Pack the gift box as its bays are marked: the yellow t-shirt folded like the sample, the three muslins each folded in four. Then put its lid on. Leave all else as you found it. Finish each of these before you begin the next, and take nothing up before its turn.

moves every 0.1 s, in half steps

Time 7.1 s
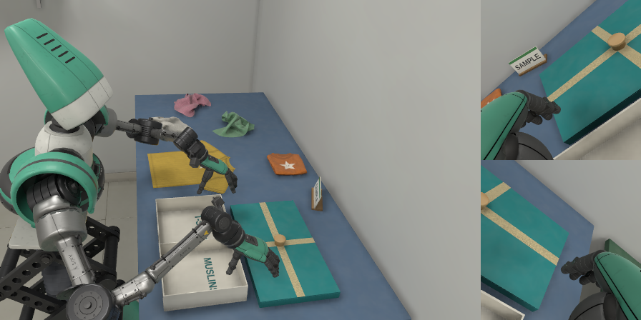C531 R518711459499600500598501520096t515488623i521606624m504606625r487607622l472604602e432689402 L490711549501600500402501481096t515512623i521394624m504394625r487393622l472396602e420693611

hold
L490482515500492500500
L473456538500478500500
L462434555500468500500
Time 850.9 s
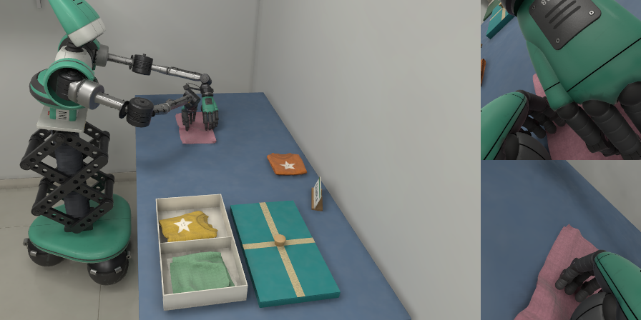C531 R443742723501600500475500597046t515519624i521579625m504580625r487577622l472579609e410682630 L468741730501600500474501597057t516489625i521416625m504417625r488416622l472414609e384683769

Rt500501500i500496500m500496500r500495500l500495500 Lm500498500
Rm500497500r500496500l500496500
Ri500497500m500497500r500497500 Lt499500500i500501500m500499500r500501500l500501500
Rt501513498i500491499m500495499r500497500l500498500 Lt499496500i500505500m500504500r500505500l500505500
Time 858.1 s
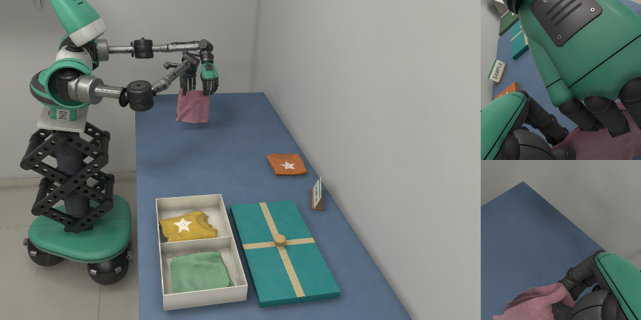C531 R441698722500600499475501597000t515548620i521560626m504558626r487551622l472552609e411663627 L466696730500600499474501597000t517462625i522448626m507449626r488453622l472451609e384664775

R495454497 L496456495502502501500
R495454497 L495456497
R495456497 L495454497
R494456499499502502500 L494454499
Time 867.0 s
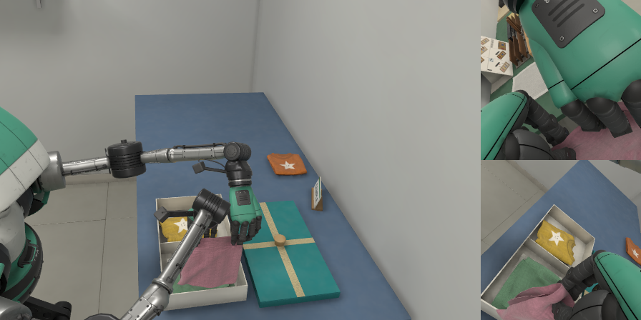C531 R481683450499600498476501597000t515548620i521560626m504558626r487552622l472552609e452658357 L506682458500600501475499597000t517462625i522448626m507449626r488453622l472451609e428658504

R487500461 L488502459498500499500
R486502463 L487502461
R487502466 L487502464
R494512469500498500500 L495512468
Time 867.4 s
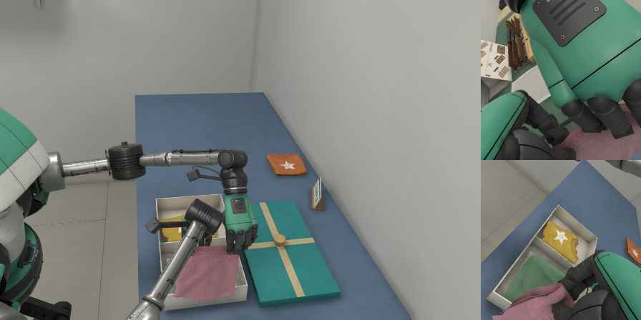C531 R478684442500600500476500597000t515548620i521560626m504559626r487552622l472552609e450659349 L503683449500600500475500597000t517462625i522448626m507449626r488453622l472451609e428659504

R502522471 L502522471
R507530474 L507530474
R506530476 L505530478
R502530488498500499500 L501530489498500499500
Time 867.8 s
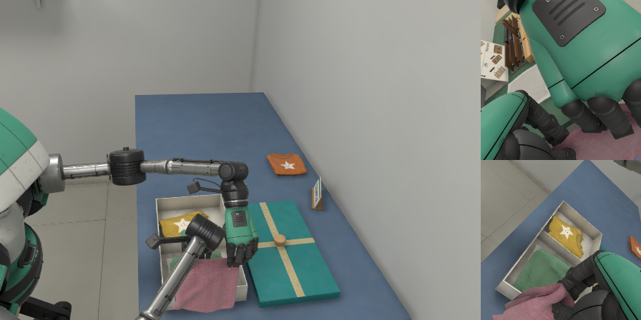C531 R479690437500600500475500597000t515548620i521560626m504559626r487551622l472552609e448662345 L504689444500600500475500597000t517462625i522448626m507449626r488453622l472451609e429662501

R499530502496500498500e499502497 L498530504496500498500
R496534512494500499500 L496534512495500497500
R496534516494500499500 L497534514494500499500
R494530524494500499500 L494530524492500498500e488520535
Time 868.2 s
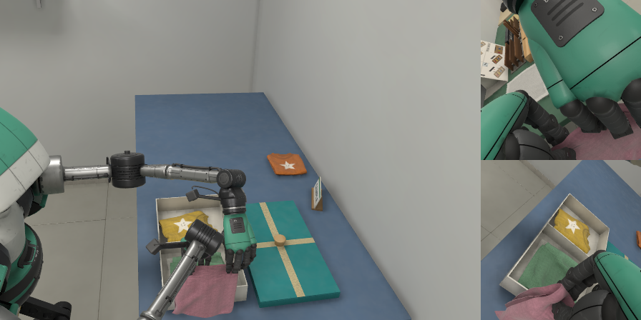C531 R478697439501600496475504597000t515548620i521560626m504558626r487551622l472552609e449663345 L504695446501600496475504597000t517462625i522448626m507449626r488453622l472451609e428667505

R491526534492500498500 L491526534492500498500
R489526542490502497500 L489526542490500497500
R487526545490500497500 L488528544489500499500
R490526544490500497500 L490526544489500499500
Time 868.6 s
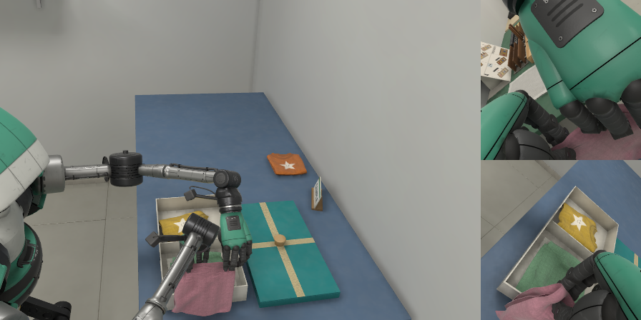C531 R476702447502599490475511596000t515548620i521560626m504558626r487551622l472552609e451664352 L502701454503599490476511596000t517462625i522448626m507449626r488453622l472451609e424672514

R489526542490500497500 L489526542492500498500
R489526542492500498500 L489528542492500498500
R489528542492500498500 L489528542492500498500
R488530544495500497500 L490530544492500498500
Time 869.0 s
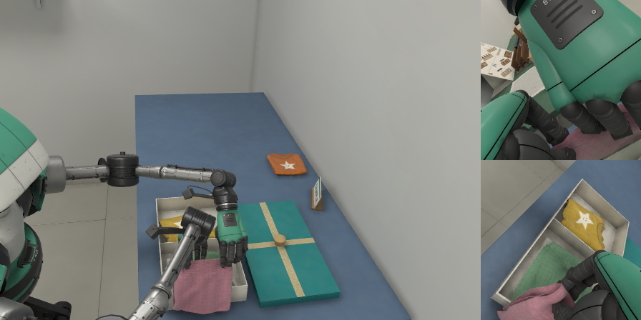C531 R474708455503599483475517595000t515548620i521560626m504558626r487551622l472552609e454664361 L500707462504599484476516596000t517462625i522448626m507449626r488453622l472451609e419678521

R488532544495500497500e507500542 L488532544494500499500
R489532542495500497500 L488532544494500499500
R491530543492500498500 L489530542494500499500
R488530544492500498500 L491530543492500498500
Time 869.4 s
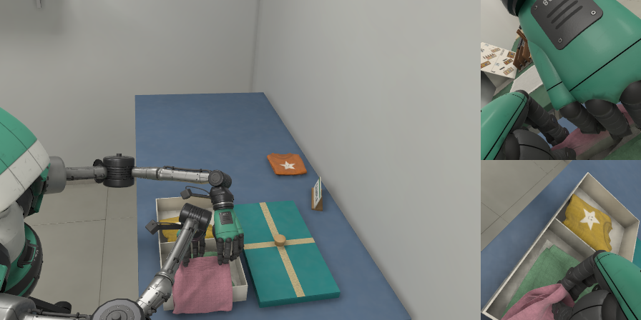C531 R473714464505598479476522594000t515548620i521560626m504558626r487551622l472552609e455665371 L498713470505598479476521595000t517462625i522448626m507449626r488453622l472451609e415683526

R488530544494500499500 L489532542494500499500e477514522
R489530542496500498500 L488532544496500500500
R489528542 L488528544
R489528542 L489528542
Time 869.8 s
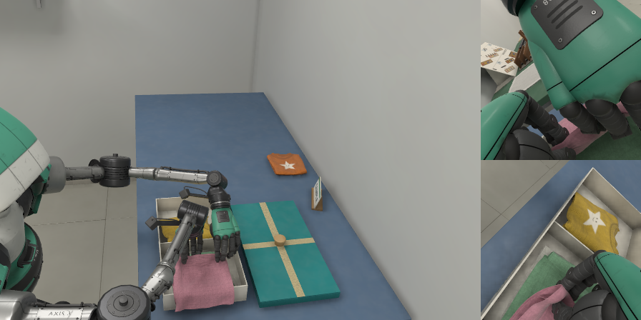C531 R470720472505597476476525594000t515548620i521560626m504558626r487551622l472552609e455667380 L496719479506597477476524594000t517462625i522448626m507449626r488453622l472451609e410686530

R489528542 L489530542
R489530542 L489528542
R489528542e494508537 L489528542
R490526536503500499500e495508531 L491526534502500501500
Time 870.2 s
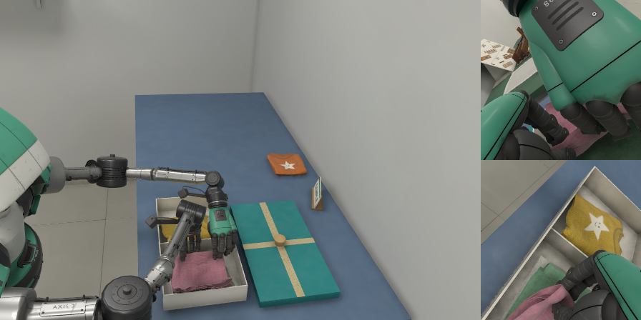C531 R468726481505597476476524594000t515548620i521560626m504558626r487551622l472552609e454669388 L494725488506597477476524594000t517462625i522448626m507449626r488453622l472451609e407688532

R492522528504500500500e496510520 L494524528504500502500
R495522522506500501500 L494522524506500501500
R495524522506500501500 L493524521506500501500
R494526524508500502500 L492526523508500502500
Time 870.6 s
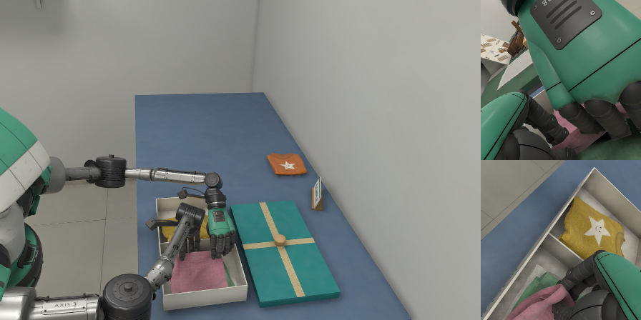C531 R467731486505598480476521595000t515548620i521560626m504558626r487551622l472552609e453672392 L493730493505598480476520595000t517462625i522448626m507449626r488453622l472451609e406689533

R494526524511500501500 L494526524512500504500
R496518516509500500500 L496518516
R497506505504500500500 L500506504504500500500
R498500499 L500500500
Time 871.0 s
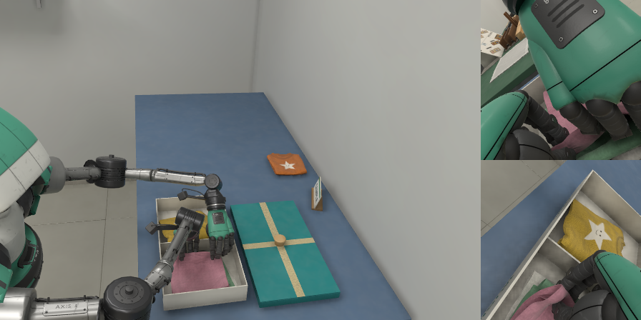C531 R466734489504599484475516596000t515548620i521560626m504558626r487551622l472552609e452675393 L492734496503599485475515596000t517462625i522448626m507449626r488453622l472451609e405689534

hold
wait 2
Lt504458476i497525487
Rt503516492i499481492m500491495r500503500l500504501 Lt502469484i498516492m497506495r499495500l499495500
Rt501495501i500496497m500501498r500511500l499510501 Lt499493495i499499498m498494498r500489500l499487501
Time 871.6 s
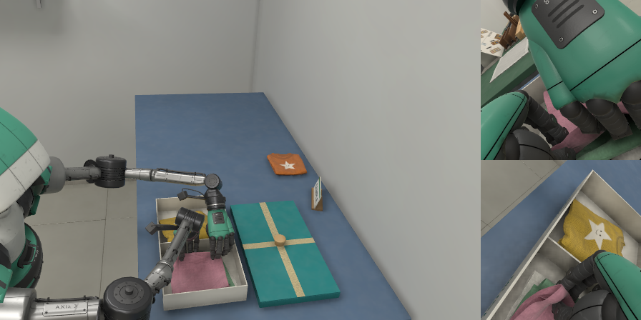C531 R466734489504599485475516596000t515548620i521560626m504559626r487552622l472553609e452675393 L492733496504599485475515596000t516462625i521447626m506448626r487452622l472450609e405689534

Rt500480504i500506499m500508499r500515500l500516500 Lt499511500i500486500m499488500r499478502l500479501
Rt500476505i500508499m500509499r501512500 Lt499515500i502483500m499485500r500484501l501485500
Rt499479503i500509500m500509500r501508500l501508499 Lt499517502i501485500m499487501r500490499l501493499
Rt499492501i500504500m500504500l501504500 Lt500507500i501495499m499494500l501497499
